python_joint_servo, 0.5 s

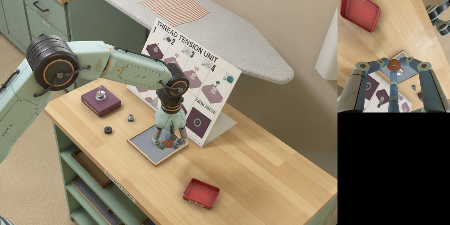R joints 25 30 81 5 58 -129, 500 -233 120, 1 0 -100, -21 98 0, 29, tips 0 -22 147, 20 12 147, -19 11 147. Torso joints 192. Camera -287 -783 1136, 60 42 -68, 61 -79 5
arm.servo_j([0.430, 0.528, 1.422, 0.092, 1.019, -2.258])
arm.gripper.move(0.029)
arm.move_thumb(0.000, -0.022, 0.147)
arm.move_index(0.020, 0.012, 0.147)
arm.move_middle(-0.019, 0.011, 0.147)
torso.move(0.192)

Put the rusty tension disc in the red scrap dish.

arm.servo_j([0.632, 0.645, 1.243, 0.120, 1.101, -2.135])
arm.gripper.move(0.014)
arm.move_thumb(0.000, -0.016, 0.145)
arm.move_index(0.013, 0.008, 0.143)
arm.move_middle(-0.011, 0.006, 0.144)
